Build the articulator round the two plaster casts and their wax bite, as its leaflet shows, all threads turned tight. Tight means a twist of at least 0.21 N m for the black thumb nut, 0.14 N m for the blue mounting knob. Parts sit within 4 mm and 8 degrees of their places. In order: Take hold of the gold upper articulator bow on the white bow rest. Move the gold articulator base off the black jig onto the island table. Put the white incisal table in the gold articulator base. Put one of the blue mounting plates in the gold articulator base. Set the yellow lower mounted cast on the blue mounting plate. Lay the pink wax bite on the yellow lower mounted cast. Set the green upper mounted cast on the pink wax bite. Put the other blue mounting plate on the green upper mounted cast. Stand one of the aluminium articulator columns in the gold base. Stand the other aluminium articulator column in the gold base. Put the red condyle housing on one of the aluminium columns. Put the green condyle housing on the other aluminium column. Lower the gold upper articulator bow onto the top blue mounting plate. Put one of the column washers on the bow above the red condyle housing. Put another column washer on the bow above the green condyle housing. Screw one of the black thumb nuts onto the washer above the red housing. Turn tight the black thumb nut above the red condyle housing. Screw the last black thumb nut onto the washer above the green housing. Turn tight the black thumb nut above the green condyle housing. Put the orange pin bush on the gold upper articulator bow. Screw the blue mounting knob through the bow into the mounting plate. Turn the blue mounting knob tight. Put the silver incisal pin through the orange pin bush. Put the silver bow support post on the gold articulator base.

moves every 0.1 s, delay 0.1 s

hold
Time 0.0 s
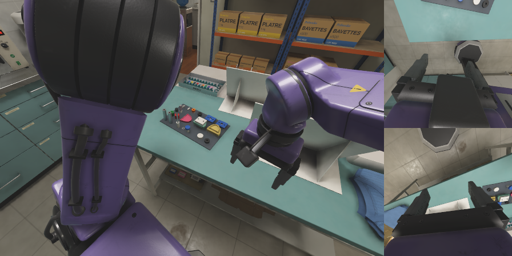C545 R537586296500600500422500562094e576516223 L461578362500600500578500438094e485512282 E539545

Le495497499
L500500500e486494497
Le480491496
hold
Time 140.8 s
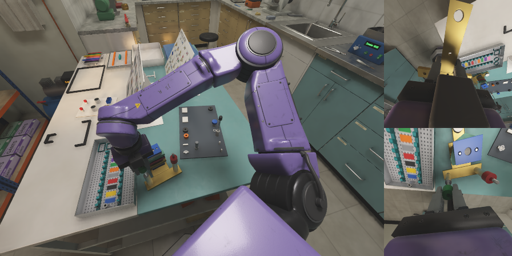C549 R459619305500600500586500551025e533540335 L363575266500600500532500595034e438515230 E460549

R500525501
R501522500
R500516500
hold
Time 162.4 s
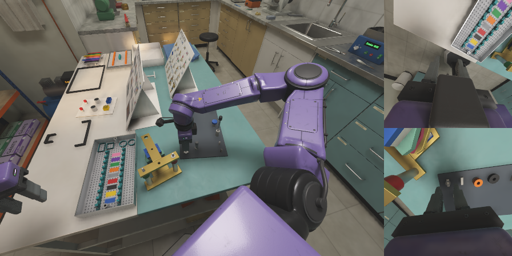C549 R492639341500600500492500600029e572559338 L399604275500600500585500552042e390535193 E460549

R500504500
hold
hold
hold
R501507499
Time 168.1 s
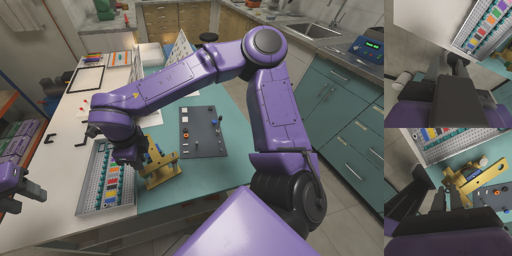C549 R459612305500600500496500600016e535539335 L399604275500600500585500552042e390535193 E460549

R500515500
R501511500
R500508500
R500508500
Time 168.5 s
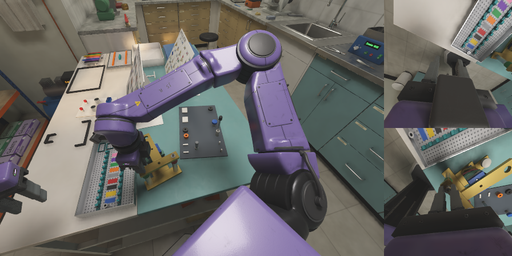C549 R459616305500600500496500600016e534541336 L399604275500600500585500552042e390535193 E460549

R500510500
R500512500
R500510500
hold
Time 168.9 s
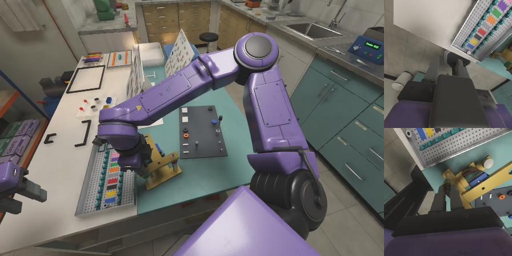C549 R459620305500600500496500600016e533542337 L399604275500600500585500552042e390535193 E460549

hold
hold
R500500500500500500508
hold
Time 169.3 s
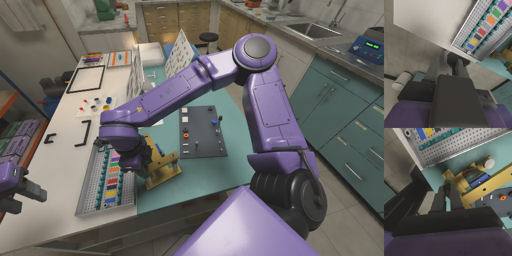C549 R459620305500600500496500600017e533543337 L399604275500600500585500552042e390535193 E460549

hold
hold
R501499500
R501489501500499500500
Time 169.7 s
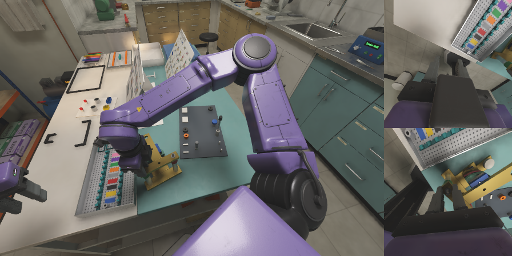C549 R459620305500600500496500600024e533543337 L399604275500600500585500552042e390535193 E460549

R502477505500498500500
R510478522500494500500
R520488542500488500500
R529503559500483500500
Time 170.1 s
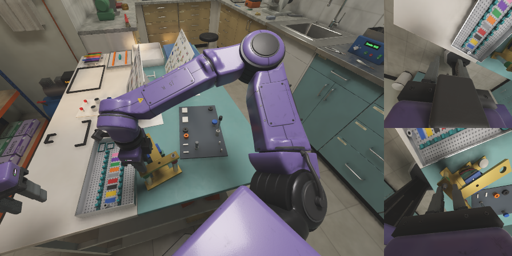C549 R461614311500600500490500600024e540541337 L399604275500600500585500552042e390535193 E460549

R532511568500479500516
R533516570500477500500
R533518569501475500500
R533518569501474500500
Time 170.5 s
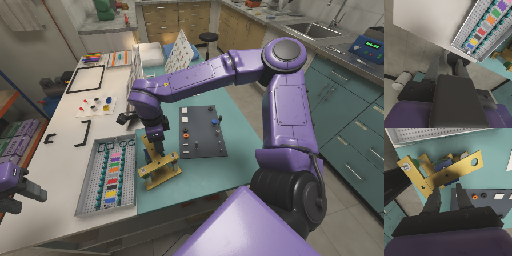C549 R472619334499600499465501594040e554546338 L399604275500600500585500552042e390535193 E460549

R533518569501474499500
R533518570501474499500
R533519569501475499500
R531525565501477500500
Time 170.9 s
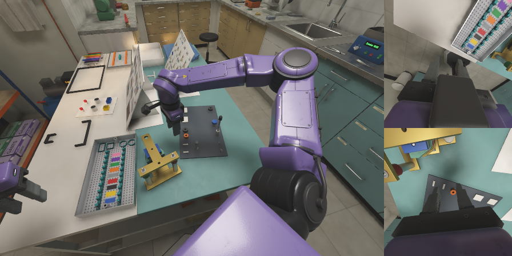C549 R482625357500600499438500579040e562551339 L399604275500600500585500552042e390535193 E460549

R527532557501480500500
R519536540501484500500
R511534524501489500500
R504524510501494500500
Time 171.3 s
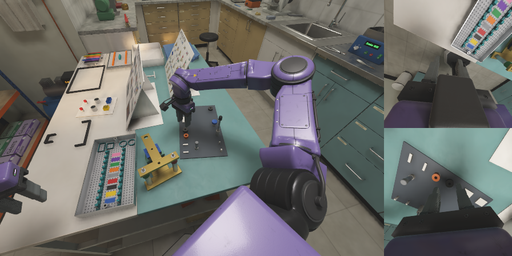C549 R490636373500600499424500565040e563556340 L399604275500600500585500552042e390535193 E460549

hold
hold
hold
hold
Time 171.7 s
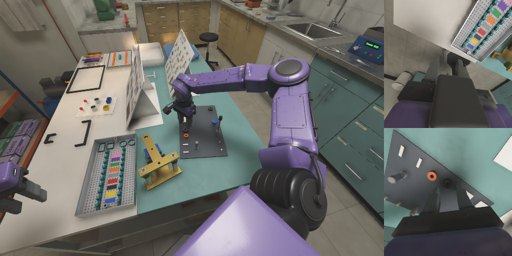C549 R490639374500600500422500563040e563557341 L399604275500600500585500552042e390535193 E460549

hold
R500509499
R500519499
R500526499
R500525500
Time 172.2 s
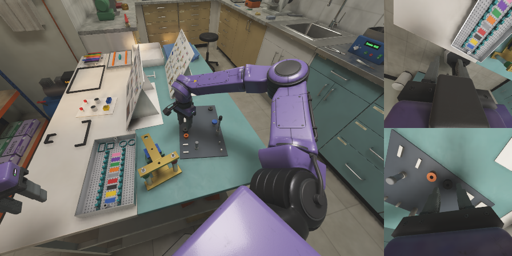C549 R490642374500600500422500563040e562559341 L399604275500600500585500552042e390535193 E460549

R500520499
R500514499
hold
R500503500
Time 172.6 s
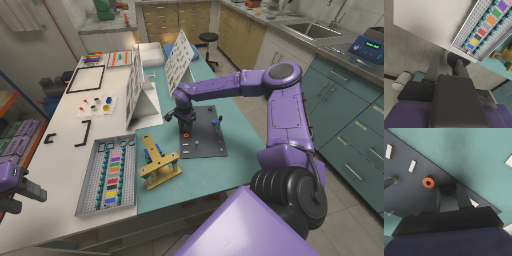C549 R490649373500600500422500563040e561561342 L399604275500600500585500552042e390535193 E460549

hold
R500500500500500500481
R500500500
hold
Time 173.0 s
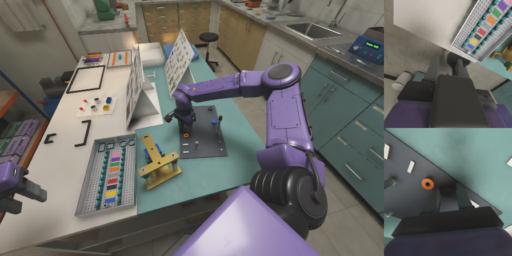C549 R490649374500600500422500563027e561561342 L399604275500600500585500552042e390535193 E460549

hold
hold
R500500500500500500492
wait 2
R500491499500499500500
R500482497500496500500
R498470486500489500500
R496464472500481500500
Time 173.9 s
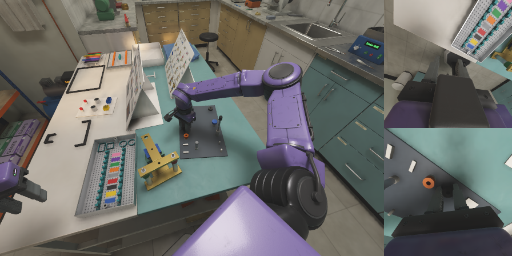C549 R490646373499600500421499561027e562559341 L399604275500600500585500552042e390535193 E460549

R493460457500470499500
R492458447500462499500
R491458441499456499500
R491459439499453499500
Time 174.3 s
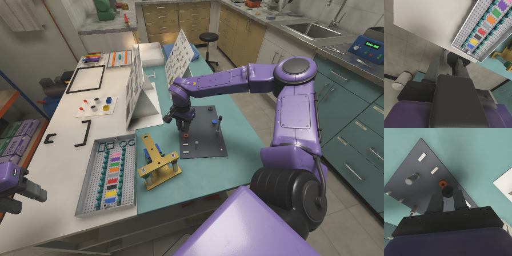C549 R488633359500600501405499530027e567553338 L399604275500600500585500552042e390535193 E460549

R491459439499452499500
R491459439499452500500
R491460441499455500500
R491462443499459500500
